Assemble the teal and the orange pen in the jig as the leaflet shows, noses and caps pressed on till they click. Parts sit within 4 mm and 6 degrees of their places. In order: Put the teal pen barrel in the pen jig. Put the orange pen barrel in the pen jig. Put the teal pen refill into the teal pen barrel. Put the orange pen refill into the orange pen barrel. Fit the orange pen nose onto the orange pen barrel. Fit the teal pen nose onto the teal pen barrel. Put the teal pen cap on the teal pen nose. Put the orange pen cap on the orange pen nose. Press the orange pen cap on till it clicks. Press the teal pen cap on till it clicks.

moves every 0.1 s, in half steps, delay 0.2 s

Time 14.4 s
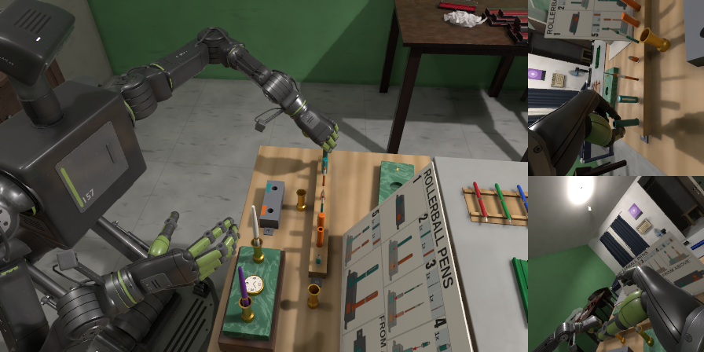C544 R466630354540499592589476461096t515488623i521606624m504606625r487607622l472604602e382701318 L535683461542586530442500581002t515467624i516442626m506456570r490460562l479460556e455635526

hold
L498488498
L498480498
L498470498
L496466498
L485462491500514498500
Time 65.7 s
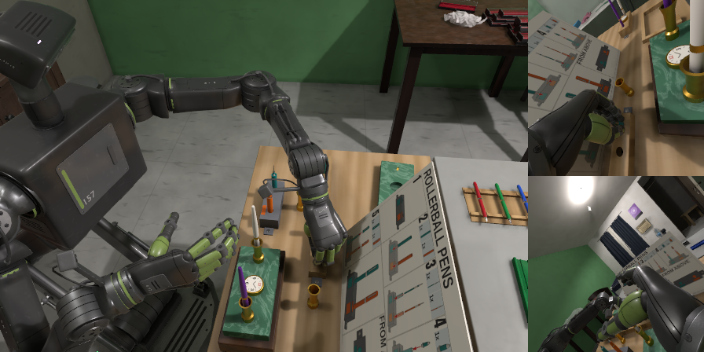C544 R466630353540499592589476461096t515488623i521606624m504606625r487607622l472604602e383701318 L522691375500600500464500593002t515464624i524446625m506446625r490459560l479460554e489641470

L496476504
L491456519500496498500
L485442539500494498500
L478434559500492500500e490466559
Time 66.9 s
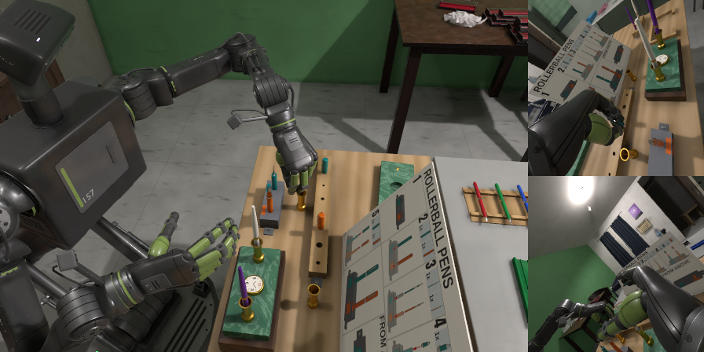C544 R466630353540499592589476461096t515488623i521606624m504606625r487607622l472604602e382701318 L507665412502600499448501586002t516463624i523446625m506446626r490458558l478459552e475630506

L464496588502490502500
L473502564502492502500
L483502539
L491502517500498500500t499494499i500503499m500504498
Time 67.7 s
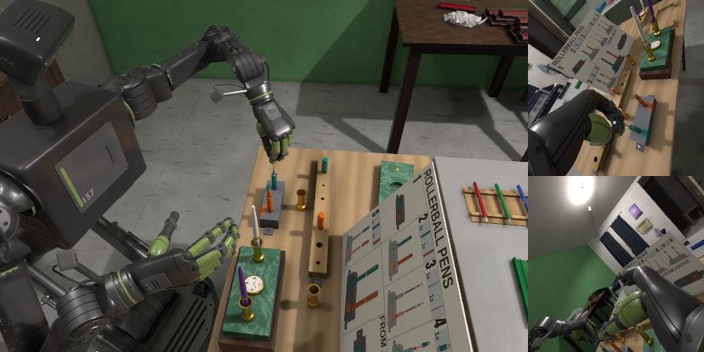C544 R466630354540499592589476461096t515488623i521606624m504606625r487607622l472604602e382701318 L498665433501600500441501581002t515464624i524446625m506446625r490457557l479459552e459633523

hold
hold
L500498498
hold
hold
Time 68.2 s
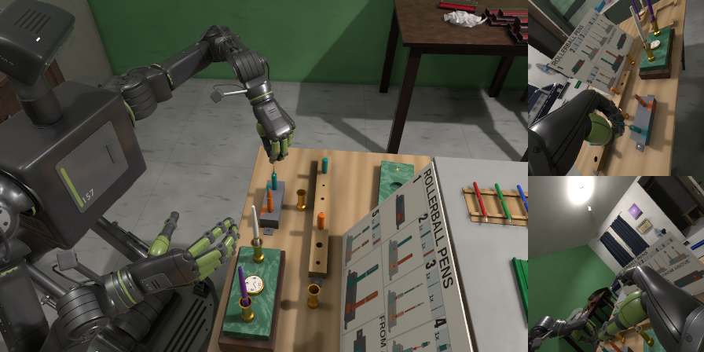C544 R466630354540499592589476461096t515488623i521606624m504606625r487607622l472604602e382701318 L498665433501600500441500581002t515464624i524446625m506446625r490458558l479459553e460633523

hold
L498498498
L498500496
L498502496
L496502498
L496504498
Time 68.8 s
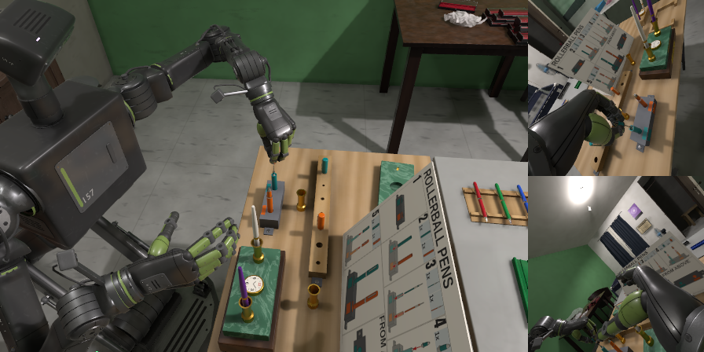C544 R466630354540499592589476461096t515488623i521606624m504606625r487607622l472604602e382701318 L499665433501600500441500581002t515464624i524446625m506446625r490458558l479459553e460633522

L498508500
L498510500t500494499l500500501
L498508500
L500508500
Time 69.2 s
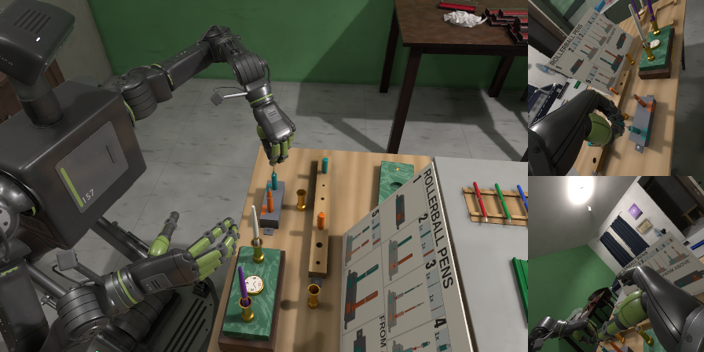C544 R466630353540499592589476461096t515488623i521606624m504606625r487607622l472604602e382701318 L498667433501600500442500581002t515464624i524446625m506446625r490458558l479459553e460633523

L500510500
L498510500
L498510498
L498510500
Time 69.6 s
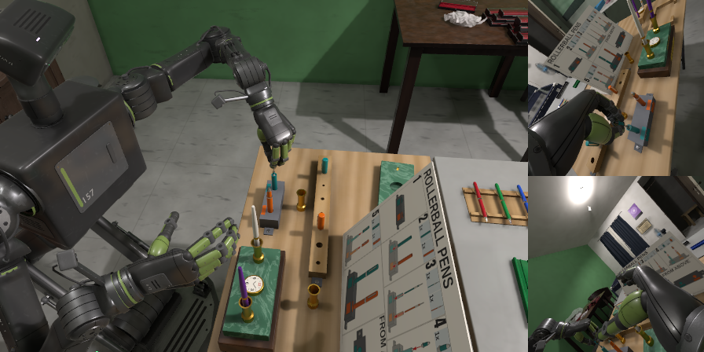C544 R466630354540499592589476461096t515488623i521606624m504606625r487607622l472604602e382701318 L499669433501600500442500581002t515464624i524446625m506446625r490458559l478459553e459633523

L498508500
L498508500
L498510498
L498510498
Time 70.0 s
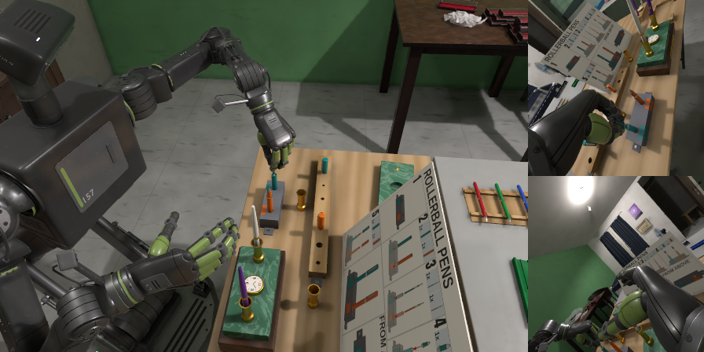C544 R466630354540499592589476461096t515488623i521606624m504606625r487607622l472604602e382701318 L498672433501600500441500581002t515464624i524446625m506446625r490458559l478459553e459634523

L498510500
L498508500
L498508500
L498506498
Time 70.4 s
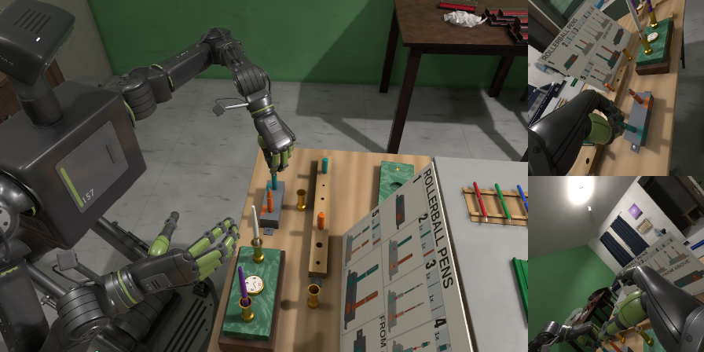C544 R466630353540499592589476461096t515488623i521606624m504606625r487607622l472604602e382701318 L498674433501600500441500581002t515464624i524446625m506446625r490458559l478459553e459635524

hold
hold
Lt501494498
L498502500t501490497i499504499m499506497l500500499
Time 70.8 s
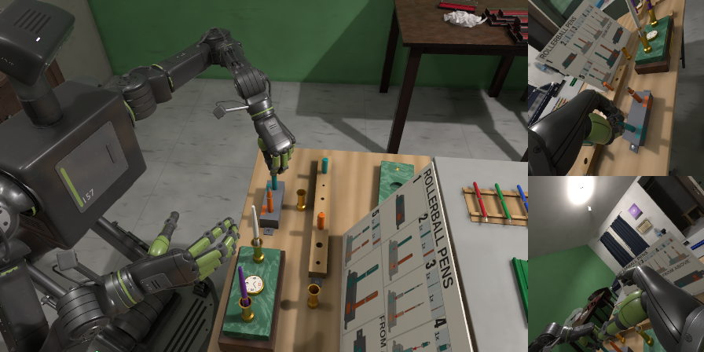C544 R466630354540499592589476461096t515488623i521606624m504606625r487607622l472604602e382701318 L498675433501600500441500581002t515464624i524446625m506446625r490458559l478459554e459635524

L498508500r500499498
L498512500l500500498
L498516500500500500500t501490496i499505498m500506497l500499498
L500520500t501488496m500506497r500499499
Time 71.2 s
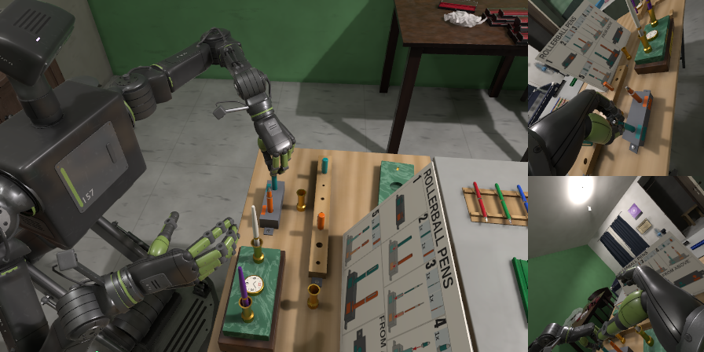C544 R466630354540499592589476461096t515488623i521606624m504606625r487607622l472604602e382701318 L498676432501600500442501581001t516463624i524446625m506447625r490458558l478459553e459635524

L498522500t501487495i498505498m500506497
L498526502t500486495m500505498
L498530502m500505499
L498530502
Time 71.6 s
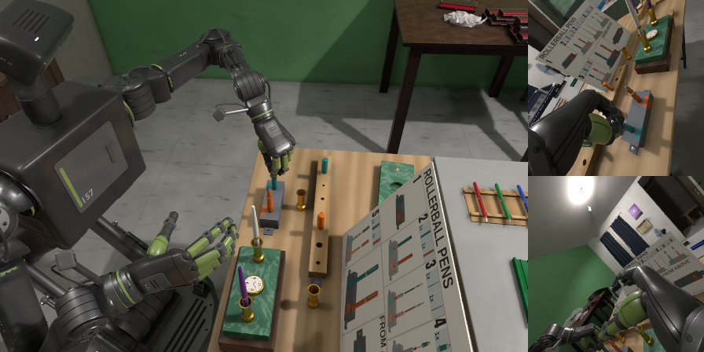C544 R466630353540499592589476461096t515488623i521606624m504606625r487607622l472604602e382701318 L499677432502600499442502581000t517464624i523448624m506449623r490457556l478458551e458635524

hold
hold
L500506502502500502500
L498508502502500504500t500488496m500503500
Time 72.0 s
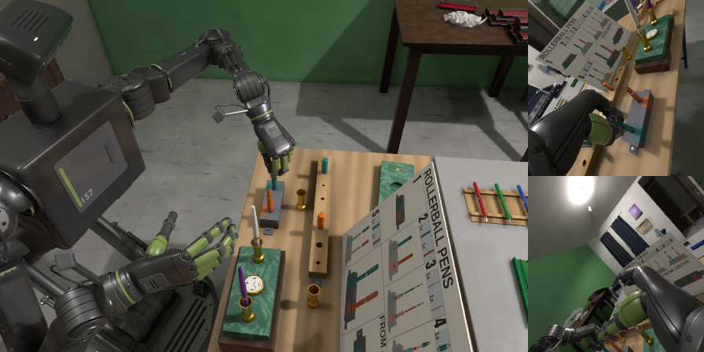C544 R466630353540499592589476461096t515488623i521606624m504606625r487607622l472604602e382701318 L499678432503600499442503581001t517465624i523448624m506450622r490457556l478458551e458635524

L498506502t500497499i500502499m500502499
L496502502t500502500i500499500m500499499
Lt500503500i500497500m500497499
L498498500t500505500i500495500m500495500
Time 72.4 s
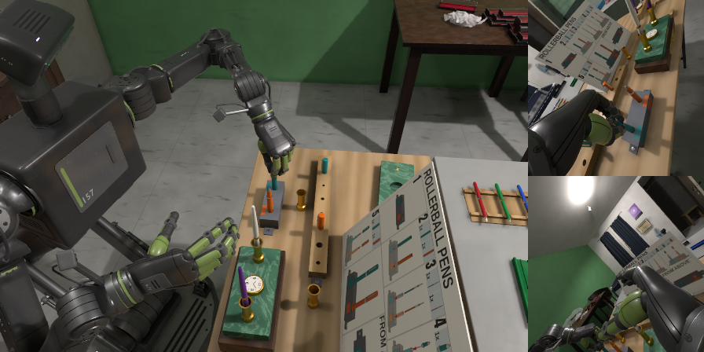C544 R466630353540499592589476461096t515488623i521606624m504606625r487607622l472604602e382701318 L499677432502600499442502581002t517465624i523447625m506450623r490457556l478458551e458635524

L500486500t498509500i501487500m500486502r500502503l501502502
L500472498t498506500i500488500m500484503r500501503l500501503
L498458498t498503500i500492501m500490503r500502507l501502505
L502452500r500500504l500501503
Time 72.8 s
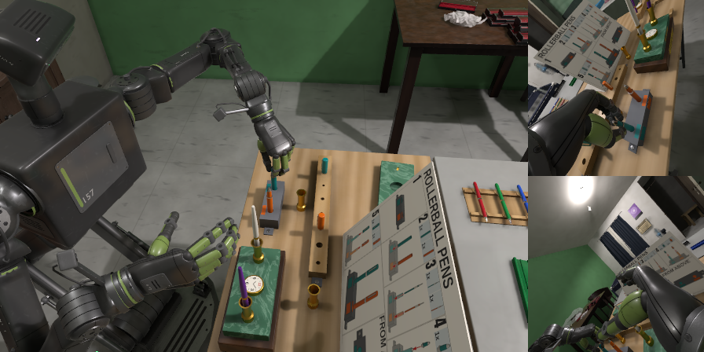C544 R466630354540499592589476461096t515488623i521606624m504606625r487607622l472604602e382701318 L499676433501600499442501581018t517472624i524438625m506440623r490458558l478459552e459635524

L521462510r500500504l501502503
L545474519r500500502l501501503
L568490531r500500502
L583502538
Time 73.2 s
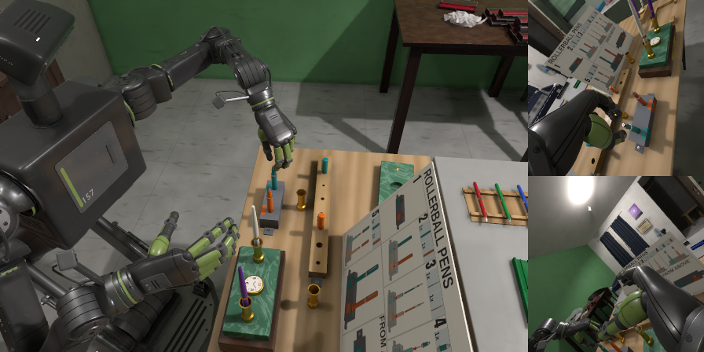C544 R466630353540499592589476461096t515488623i521606624m504606625r487607622l472604602e382701318 L502668434501600499442501581025t515474624i523433625m506433625r490459563l479461557e459634523

L589516541r500501501l500500501
L587526540r500501501
L578536536502500500500
L566538531
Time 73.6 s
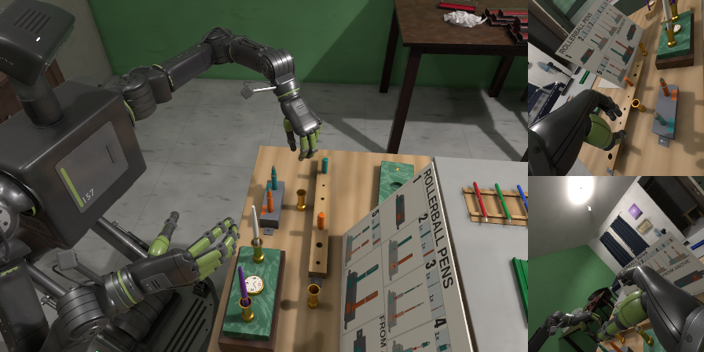C544 R466630354540499592589476461096t515488623i521606624m504606625r487607622l472604602e382701318 L520669443501600499442501581025t515474624i523433626m506433626r490459565l479461559e461635521

L547530521
L527520512
L510508505
hold
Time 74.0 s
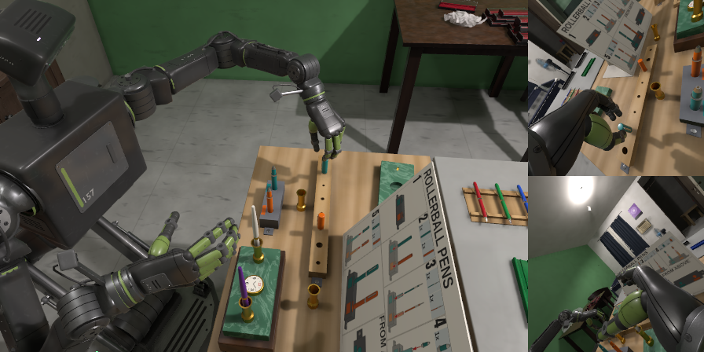C544 R467630354540499592589476461096t515488623i521606624m504606625r487607622l472604602e382701318 L533677449500600500442500581025t515474624i523433626m506433626r490460566l479461559e464636519

hold
hold
L496510498
L494522498500498502500t500495500i500505500m500505500
